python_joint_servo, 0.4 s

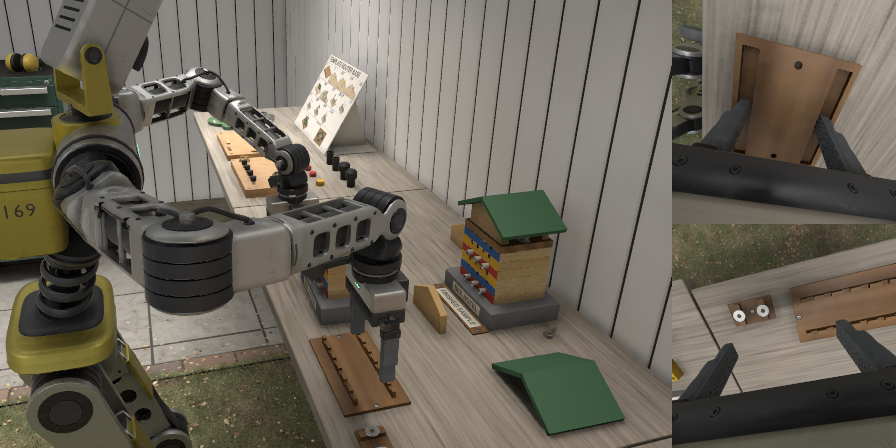R joints 119 75 -123 109 -85 83 33, 390 -376 133, 0 0 -100, 3 100 0, 110. L joints 94 43 -116 102 -92 66 -32, 435 198 21, 0 0 -100, 100 0 0, 74. Torso joints 436. Base. Camera 85 -1072 666, 31 86 -41, 94 -33 1
right.servo_j([2.072, 1.317, -2.143, 1.900, -1.483, 1.454, 0.573])
right.gripper.move(0.110)
left.servo_j([1.637, 0.753, -2.029, 1.776, -1.608, 1.154, -0.551])
left.gripper.move(0.074)
torso.move(0.436)
base.move(0.000, 0.000, 0.000)

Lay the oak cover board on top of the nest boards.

left.gripper.move(0.063)
